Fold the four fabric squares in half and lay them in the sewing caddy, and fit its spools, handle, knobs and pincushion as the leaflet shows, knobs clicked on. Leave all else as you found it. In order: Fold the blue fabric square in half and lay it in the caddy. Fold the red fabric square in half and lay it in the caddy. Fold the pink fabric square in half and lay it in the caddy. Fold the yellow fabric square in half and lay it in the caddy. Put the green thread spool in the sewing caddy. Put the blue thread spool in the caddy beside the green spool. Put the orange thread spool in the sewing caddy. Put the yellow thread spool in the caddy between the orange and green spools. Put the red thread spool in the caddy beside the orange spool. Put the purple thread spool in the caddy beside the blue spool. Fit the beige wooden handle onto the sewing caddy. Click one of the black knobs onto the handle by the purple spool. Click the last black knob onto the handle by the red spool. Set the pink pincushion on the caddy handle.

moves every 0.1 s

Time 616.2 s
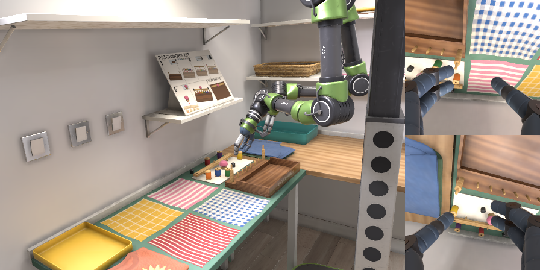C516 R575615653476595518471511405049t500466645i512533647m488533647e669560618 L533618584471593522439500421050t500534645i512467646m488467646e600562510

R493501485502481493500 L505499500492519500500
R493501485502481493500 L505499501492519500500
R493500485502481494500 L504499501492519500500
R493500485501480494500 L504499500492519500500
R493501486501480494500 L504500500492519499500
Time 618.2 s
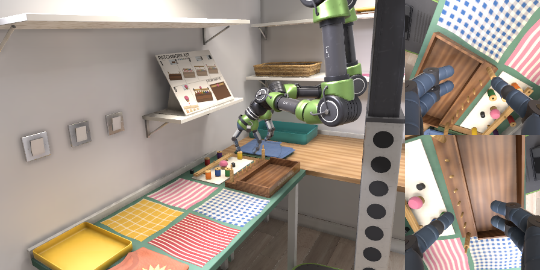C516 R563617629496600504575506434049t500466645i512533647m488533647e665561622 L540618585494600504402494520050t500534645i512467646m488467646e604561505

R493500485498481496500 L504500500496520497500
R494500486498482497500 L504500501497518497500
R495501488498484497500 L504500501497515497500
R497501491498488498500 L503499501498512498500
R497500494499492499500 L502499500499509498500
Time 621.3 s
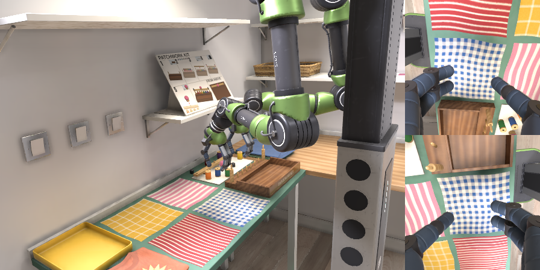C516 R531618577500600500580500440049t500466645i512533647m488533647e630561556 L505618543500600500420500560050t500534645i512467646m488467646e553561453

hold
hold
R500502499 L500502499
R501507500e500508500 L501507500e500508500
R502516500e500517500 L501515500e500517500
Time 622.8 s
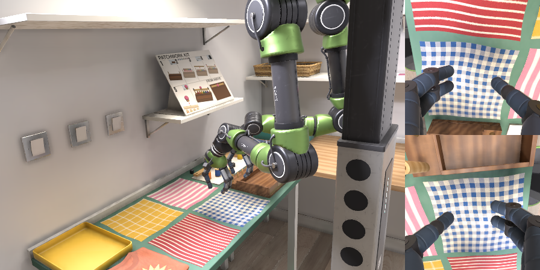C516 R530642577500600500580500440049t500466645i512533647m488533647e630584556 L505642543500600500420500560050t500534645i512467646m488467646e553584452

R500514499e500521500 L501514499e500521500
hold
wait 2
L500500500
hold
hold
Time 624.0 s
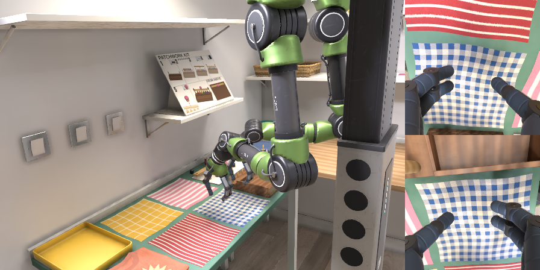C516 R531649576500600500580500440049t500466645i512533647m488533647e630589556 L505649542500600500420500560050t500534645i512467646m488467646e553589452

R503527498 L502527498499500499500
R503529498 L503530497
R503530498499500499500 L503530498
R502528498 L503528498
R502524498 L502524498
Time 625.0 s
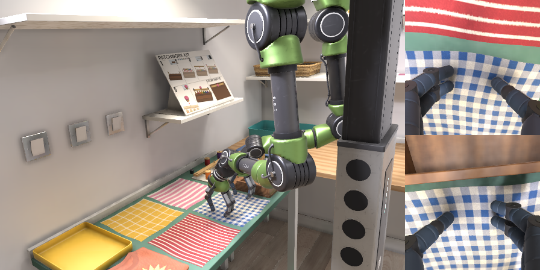C516 R532665575501600499580498440049t500466645i512533647m488533647e629589556 L506665541501600499420501560050t500534645i512467646m488467646e552589454

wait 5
R501499501
hold
hold
hold
hold
R500501499 L501500500
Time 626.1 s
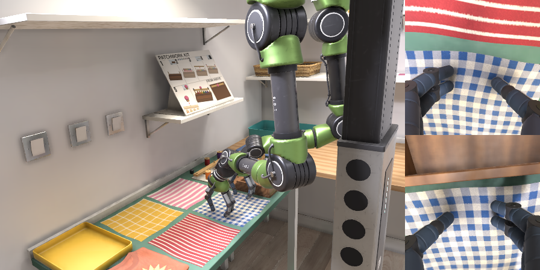C516 R532665576501600499580498440049t500466645i512533647m488533647e629589556 L506665541501600499420501560050t500534645i512467646m488467646e552589454

R500502499 L501502500
R500503499 L501503500
R501503500 L501504499
R501503500 L500504499
R501503500 L500504499
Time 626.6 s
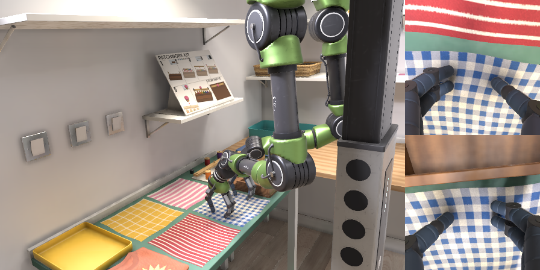C516 R532666576501600499580498440049t500466645i512533647m488533647e628589556 L506666541501600499420501560050t500534645i512467646m488467646e552589454

R501503499 L500504499
R501504499 L501503499
R501504499 L501503499
hold
R501503499t500500501
Ri500501500m500501500
R501502499 L501502500
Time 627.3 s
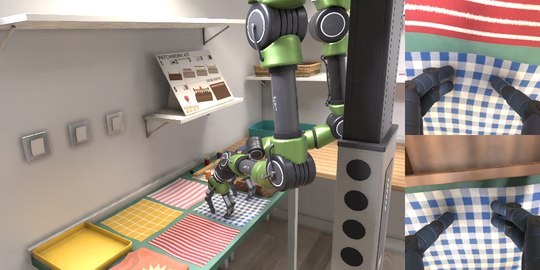C516 R532667576501600500580499440049t500466645i512533646m488533646e628589556 L506667541501600499420501560050t500534645i512467646m488467646e552589454

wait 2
Rt500504500i500496500m500496500 Lt500496500i500504500m500504500
Rt500505500i500495500m500495500 Lt500495500
R501503499500500500500 Li500505500m500505500
Rt500505500i500495500m500495500 Lt500495500i500505500
Rt500499500i500495500m500495500 Lt500495500m500505500
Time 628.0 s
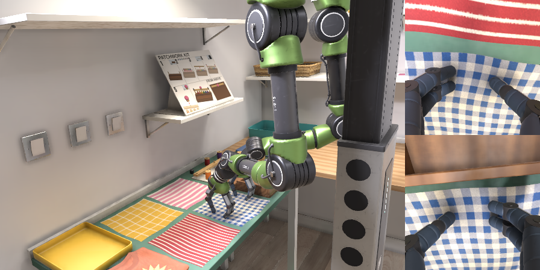C516 R532667576500600500580500440044t500468646i512529647m488529647e629589556 L506667542501600500420501560044t500531645i512470646m488470646e552589454

Rt500499500 Lt500495500i500505500
R501502500i500495500m500495500 Lt500495500m500504500
Ri500495500m500495500 Lt500495500i500505500m500505500
Ri500495500m500495500 Lt500495500
Ri500495500m500495500 Lt500495500i500505500m500504500
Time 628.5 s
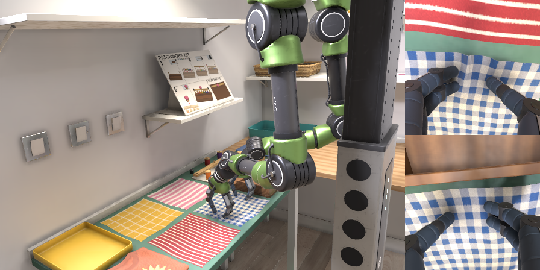C516 R532667575500600500580500440040t500467646i512523647m488526647e629589556 L506667542501600500420501560035t500527646i512473647m488476646e552589454

Ri500495500m500494500 Lt500495500i500505500m500504500
Ri500495500m500499500 Lt500495500i500505500m500504500
Ri500495500 Lt500494500i500505500m500504500
Ri500495500 Lt500494500i500505500m500504500
Ri500495500 Lt500494500i500505500m500504501
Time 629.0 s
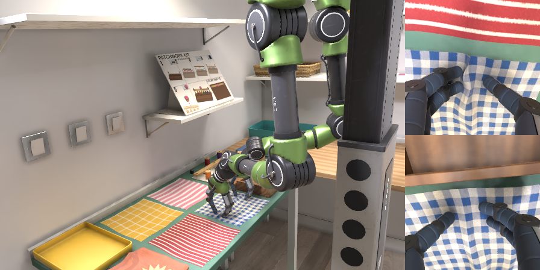C516 R532667575501600500580499440037t500467646i512516647m488526647e629589556 L506667542500600500420500560026t500523646i512479647m488481646e552589454

Ri500495500 L501503498t500493499i500505500m500504500
Ri500495500 Lt500493499i500505500m500505500
Ri500494500 Lt500493500i500505500m500506500
Lt500494500i500505500
Rt500509498i500493497m500493498 Lt500495500i500505500m500506500
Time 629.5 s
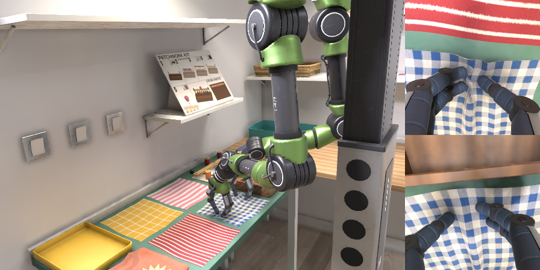C516 R532666575501600500580499440035t500467646i512512647m488525647e629589556 L507667542501600500420501560013t500515646i512485647m488485647e552589454

Rt500524492i500483491m500482494 Lt500493499i500506499m500502499
Rt500537484i500473485m500472489 L499503499t500494500i500506500
R500501500t500534483i500475486m500473488 Lt500494500i500505500
Rt500522489i500481491m500480492 Lt500495500i500505500m500501500
Rt500519490i500479490 Lt500494499i500501499
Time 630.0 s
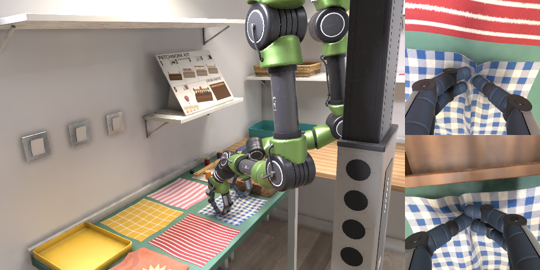C516 R532667576501600500580499440000t500491638i512498641m488503639e628589556 L506667542501600500420501560003t500508646i512489647m488486647e552589454

Rt500520490 Lt500493499i500501499
Rt500522488i500478488m500486493 Lt500492496i500507497m500505498
Ri500478487m500485493 Lt500480488i500519492m500517493
Rt500523486i500477486m500485492 Lt500469477i500529485m500527486
Rt500524486i500477486m500484492 Lt500466473i500532482m500530484
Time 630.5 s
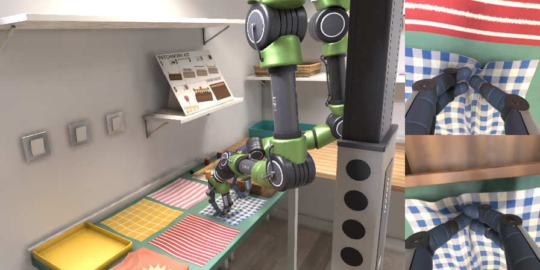C516 R532667575501600500580499440000t500490640i512497643m488502641e629589556 L506667542501600500420501560000t500504644i512490646m488488646e552589454

Lt500467474
Ri500477485 Lm500528485
Rt500525485i500476485m500484491
R500499500 L500501498
R501497500 L500500498
R500494501 L500497498t500469476
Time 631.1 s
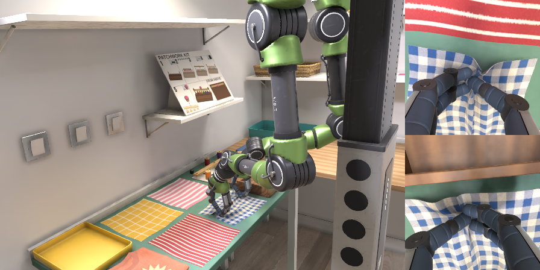C516 R532667575500600500580499440000t500490641i512496644m488501642e629589556 L506666542501600500420501560000t500502643i512491646m488491645e552589454

R501491501m500484490 L500493498i500530483
R501487500 L500488498
R501483500 L501484498
R501480500500499500500 L501481498500499501500
R501479500 L501480498
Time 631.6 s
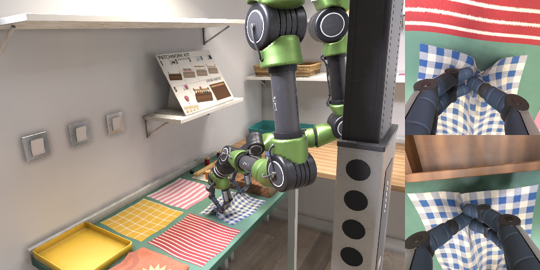C516 R532661575500600500580499440000t500490641i512496644m488501642e630589556 L507661541501600500420501560000t500501643i512492646m488492645e552589453

R501480500 L500481498
R501482500 L500483498
R501486500500500501500 L500487498
R501489500 L500490498
L500493498
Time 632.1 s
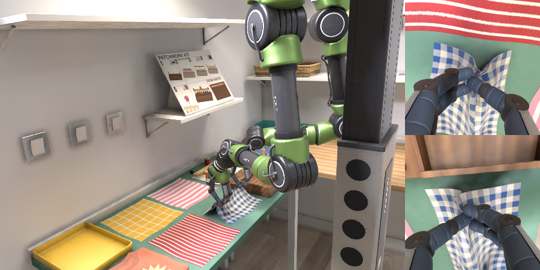C516 R531655575499600500580500441000t500490641i512496644m488501642e631589556 L506655541500600500420500560000t500501643i512492646m488492645e553589452

hold
hold
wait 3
R502497500 L501498498
R503494499 L502495498
R504489498 L503490497
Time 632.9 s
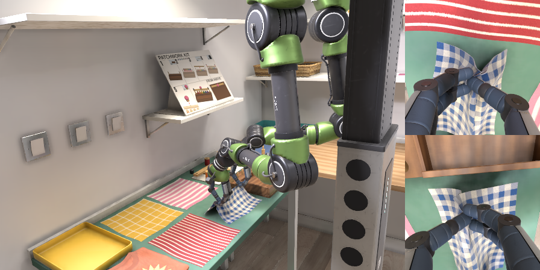C516 R532654575499600499580500441000t500490641i512496644m488501642e632589556 L507654541500600500420500560000t500501643i512492646m488492645e553589451

R505485497 L504485495
R506480496 L505480495
R507477495501500499500 L506476494
R508474495 L507473494
R508473495 L508472494
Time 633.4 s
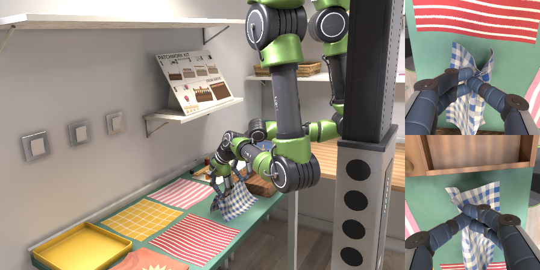C516 R534646574500600500580500441000t500490641i512496644m488501642e634588556 L508647540500600500420500560000t500501643i512492646m488492645e553588449

R508472495 L508472494
R508473494500501500500 L508472494
R508473494 L507472494
R508472494 L507472494
R508472494 L507472494
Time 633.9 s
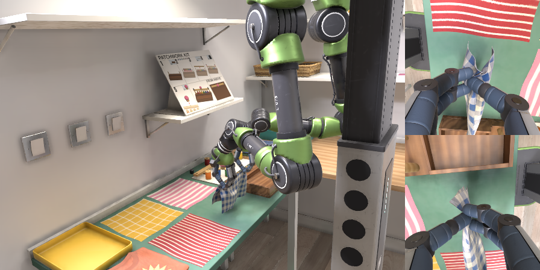C516 R536635572500600500580501440000t500490641i512496644m488501642e637587557 L511635538500600500420500560000t500501643i512492646m488492645e553587446

R508473495500500499500 L507473494
R507476495 L507475494
R506479496 L506479495
R505484496 L505484496
R503488497 L503488497
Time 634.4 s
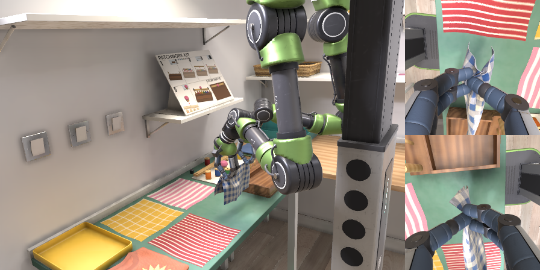C516 R539626570500600500580500440000t500490641i512496644m488501642e637587558 L514626536500600500420500560000t500501643i512492646m488492645e553587445

R502493498 L502493498
hold
hold
hold
hold
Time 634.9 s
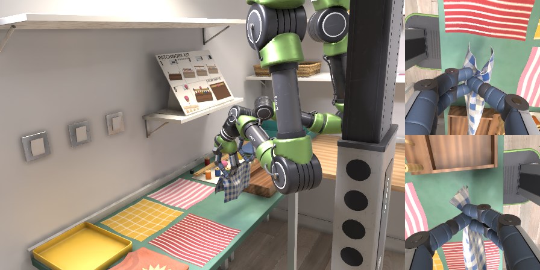C516 R539624569500600500580500440000t500490641i512496644m488501642e637587558 L514624536500600500420500560000t500501643i512492646m488492645e553587445

hold
hold
hold
hold
hold
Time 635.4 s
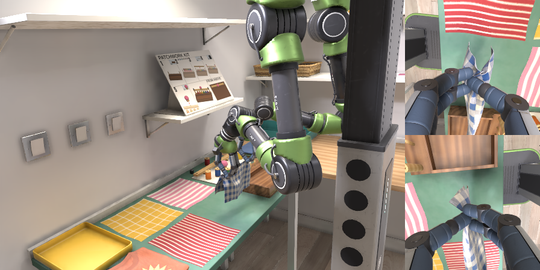C516 R539624569500600500580500440000t500490641i512496644m488501642e637587558 L514624536500600500420500560000t500501643i512492646m488492645e553587445

B499496500
B496487500
B492476500
B487465500
B484455501
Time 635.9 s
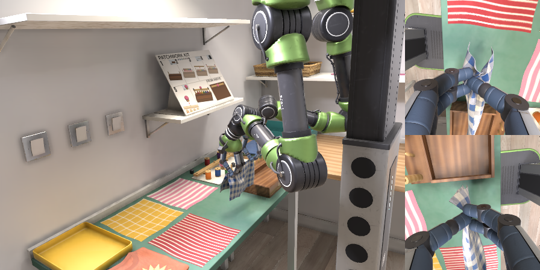C516 R544624573501600501580500440000t500490641i512496644m488501642e646587563 L519625539501600500420501560000t500501643i512492646m488492645e561587451

B481447501
B480442500
B479440500
B479440501
B480443501
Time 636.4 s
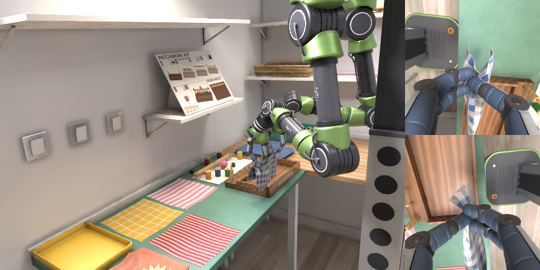C516 R575624593500600500580500440000t500490641i512496644m488501642e673587582 L550624560500600500420500559000t500501643i512492646m488492645e589587469

B482447500
B484454500
B487463500
B491474501
B495486500
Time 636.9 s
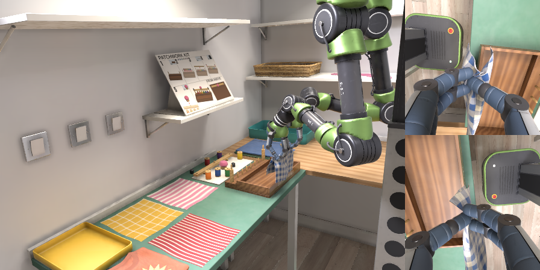C516 R596624607500600500580500440000t500490641i512496644m488501642e693587596 L571624573500600499420500559000t500501643i512492646m488492645e609587482

R497500498
hold
hold
hold
hold
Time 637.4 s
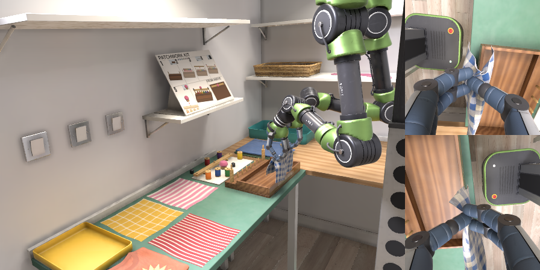C516 R595624607501600500580500440000t500490641i512496644m488501642e693587596 L570624573500600500420500559000t500501643i512492646m488492645e609587483

L503499501
hold
hold
hold
R502501500 L502501500
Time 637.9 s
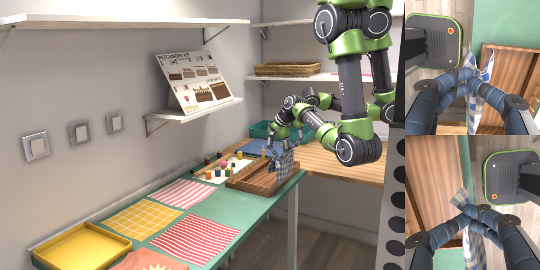C516 R596624607500600500580500440000t500490641i512496644m488501642e694587596 L571624574500600500420500559000t500501643i512492646m488492645e610587483

R506502502 L506502502
R512504505 L512504506
R516506508 L516506508
R519509510 L519509511
R521512512 L521511512
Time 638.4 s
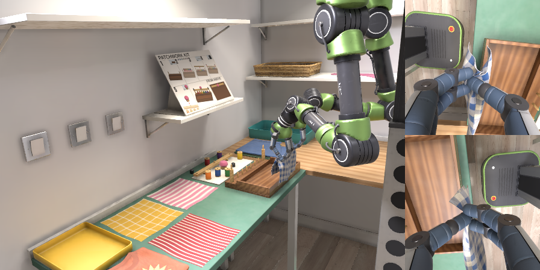C516 R600626609501600500580500440000t500490641i512496644m488501642e699586595 L575626576500600499420500559000t500501642i512492646m488492645e607587483

R520513512 L520513513501501500500
R518514512 L518514513
R515515511 L515515512
R512516510t500526485 L512516511
R509517508 L509517508
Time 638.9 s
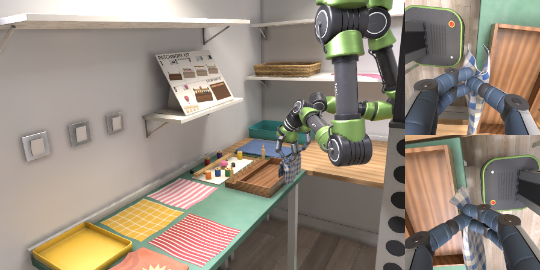C516 R607632614500600500580500440000t500490641i512496644m488501642e706583590 L582632581500600500420500560000t500501642i512492646m488492645e604588485

R506517506 L506517506
R501518505t500526484m500483490 L502518505
R498520504 L498519504
R493521506 L493520506
R490520508 L489520508
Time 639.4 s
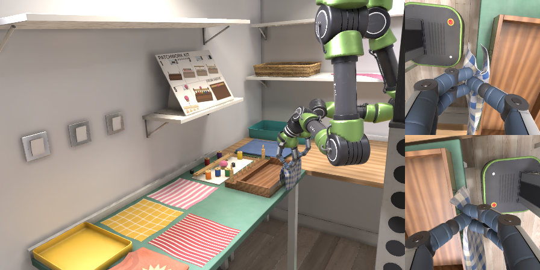C516 R607640617501600500580500440000t500490641i512496644m488501642e705583589 L583640584500600500420500560000t500501642i512492646m488492645e604588487

R487517509 L487517509
R486513510 L486513510
R484509511 L484509511
R483506512 L483506512
R482504514 L481505513
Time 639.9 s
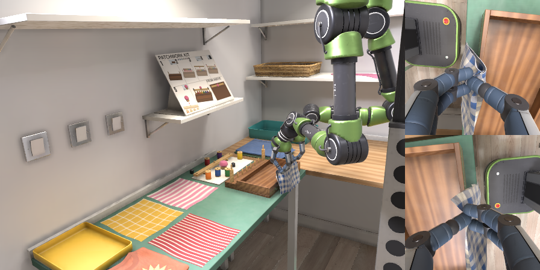C516 R601645621501600500580500440000t500490641i512496644m488501642e698585588 L577645588500600500420500560000t500501642i512492646m488492645e605589492

R481503515 L481503514
R480503515500500501500 L480503515
R480503515 L479503515
R480503514 L480504514
R481504514 L481505514
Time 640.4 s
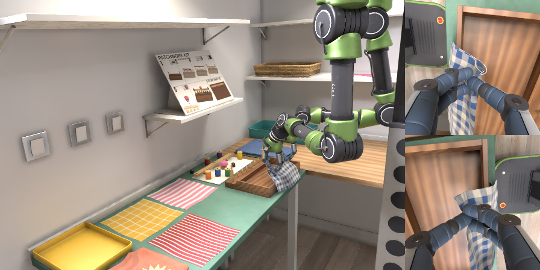C516 R594647626500600500580500440000t500490641i512496644m488501642e689588589 L569647593500600500420500560000t500501642i512492646m488492645e604590500

R482506514 L482506513
R482507513 L482507513
R482508513 L482508513
R483508513 L482508513
R484508512 L484508511
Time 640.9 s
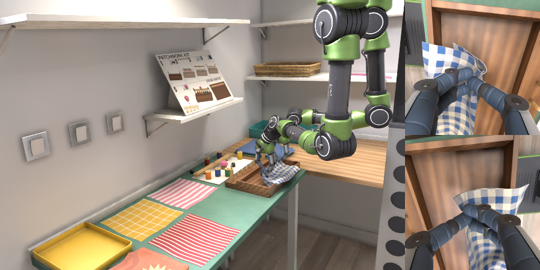C516 R586650633500600500580500440000t500490641i512496644m488501642e680590592 L561650600501600500420500560000t500501642i512492646m488492645e602591507

R487507509 L487507509
R490505507 L490506506
R493504505 L493504505
hold
hold
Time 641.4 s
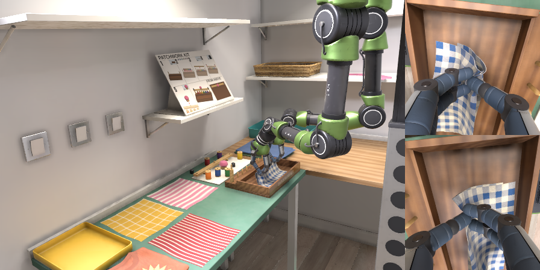C516 R581652636500600500580500440000t500490641i512496644m488501642e676590593 L557652603500600500420500560000t500501642i512492646m488492645e601591511

hold
hold
R500501500 L500501500
R499502501 L498502501
R496504503 L496504503
R494506505 L494506504
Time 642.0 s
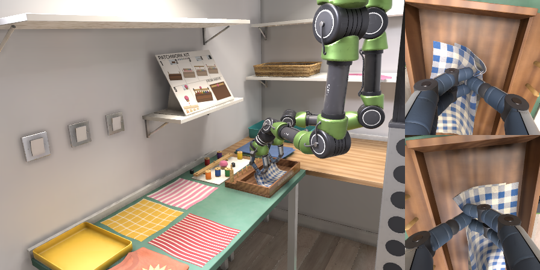C516 R580653637500600500580500440000t500490641i512496644m488501642e675590593 L556653604500600500420500560000t500501642i512492646m488492645e600591512

R492509506 L493509506
R491511507 L491510507
R491512507 L490512508500500501500
R490512508 L490513507
R490513508 L490513507
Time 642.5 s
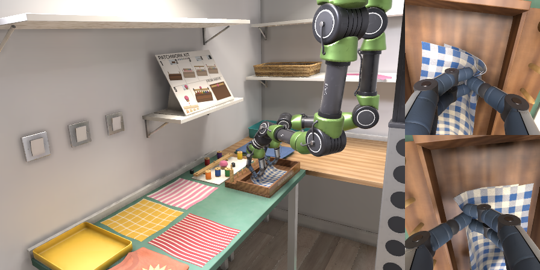C516 R576658640500600500580500440000t500490641i512496644m488501642e670591595 L552658607500600500420500560000t500501642i512492646m488492645e598590516

R490513507 L490513507
R491512506 L491512506
R493510505 L492510505
R495508504 L495508503
R497505503 L497505503
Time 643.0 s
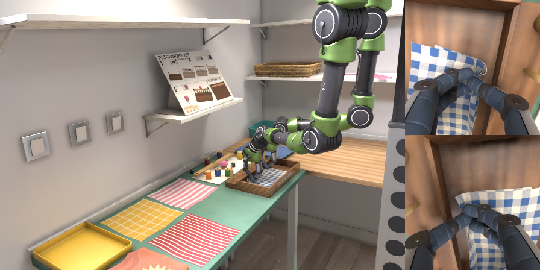C516 R573663642500600500580500440000t500490641i512496644m488501642e665591597 L548663609500600500420500560000t500501642i512492646m488492645e596590521

R498503501 L498503501
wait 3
R500500500
hold
hold
R501500500500501499500t500524486i500479486m500485491 L501500499t500473480i500526485m500522488
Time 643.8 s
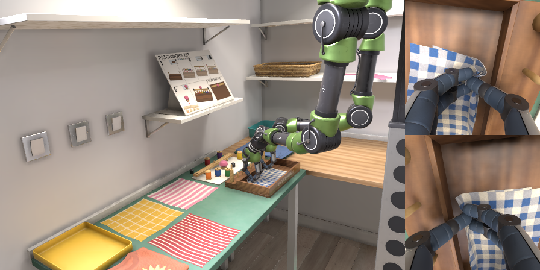C516 R573663643500600500580500440000t500490641i512496644m488501642e665591598 L548663610500600500420499560000t500501642i512492646m488492644e596590521

R501499499t500512495i500494495m500497498 Lt500488492i500513493m500510495
R502498499t500496502i500514501m500512503 L502499499t500510501i500496499m500495501
R502498498t500489505i500522503m500518505 L503498498t500519503i500488501m500488502
R503497497t500486505i500524503m500519504 L504496498t500522503i500486501m500486502
R504496497t500487504m500512502 L504495497t500515503m500490502
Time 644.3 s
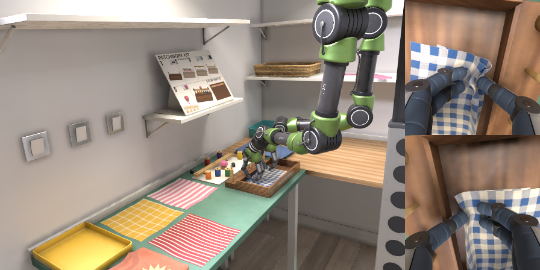C516 R574663642501600500580500440017t500483644i512517647m488518646e665591598 L549663609499600500420499560018t500517644i512482646m488481646e596590521

R503496497t500489503i500506500m500504500 L503496498t500509502i500496501m500496501
R502496498t500491502 L502497498500500499500t500506501
Rm500499500 L502498499t500505501i500501500m500501500
Ri500499500 L502498499
R500498499t500496501 Lt500503501
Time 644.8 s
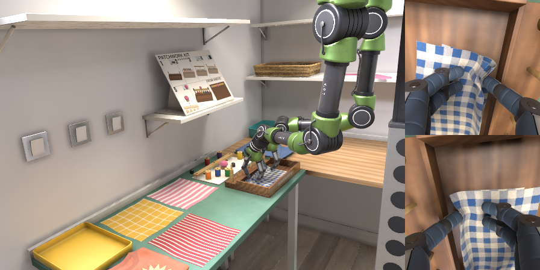C516 R575662641501600500580500440026t500476646i512520646m488520646e666591597 L550662608500600500420500560026t500523646i512480647m488480647e597590520

Rt500497501
Lt500501500
Rt500499500 Lt500499500
R500499500
Rt500501500
R500497500 L500498499t500498500
R501495499 L500495499
R501490499t500501499 L501489498
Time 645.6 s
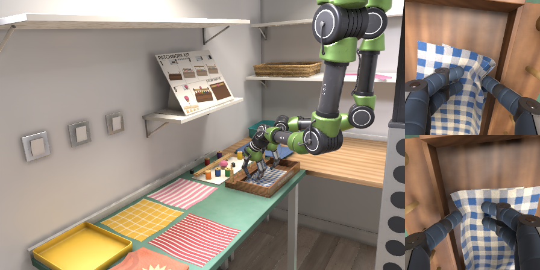C516 R574661642501600500580500440026t500477646i512520646m488520646e666591597 L550661609500600500420500560025t500522646i512480647m488480647e597590520

R503484498500499500500t500502499 L502484497
R503477498 L503477496
R505472497 L504472496
R506469495 L506468495
R508467494 L508467494
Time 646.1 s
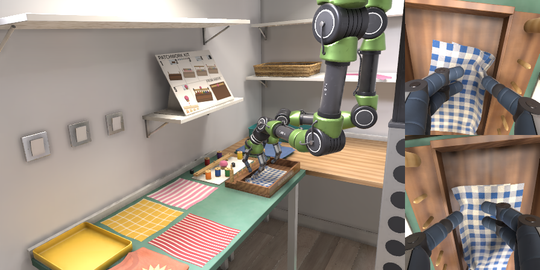C516 R576651641500600500580500440024t500478645i512520646m488520646e669591596 L551651607500600500420500560024t500521646i512480647m488480647e598590517

R509469493 L509469493
R509472493 L509472493
R509477493 L508477494
R507483494 L507483495
R505489496 L505489496499500500500
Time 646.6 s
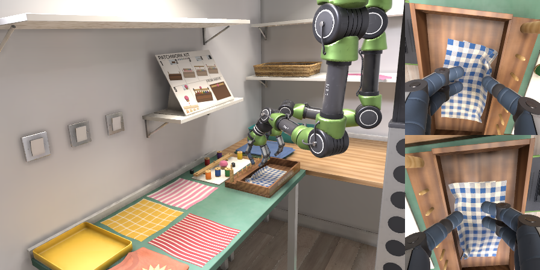C516 R579642638500600500580500440024t500478645i512520646m488520646e672591594 L554642605500600500420500560024t500521646i512480647m488480647e600591514

hold
L502497498
L501499499
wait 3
R503500498499500499500t500504500i500496500m500496500 L502501497499500499500t500495500i500504500m500505500
R505502497498500497500t500505500i500491500 L503503494498500497500t500494500i500505500
